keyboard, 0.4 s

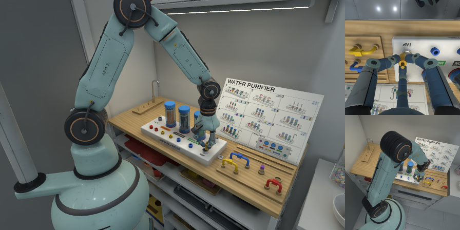R 121 502 650, 2 100 -1, -32 1 95, 13, tips 0 -14 146, 13 7 146, -13 8 146. Base. Camera 591, -3 48 88, 100 5 0

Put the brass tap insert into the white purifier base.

> a4 f3 w10 x13
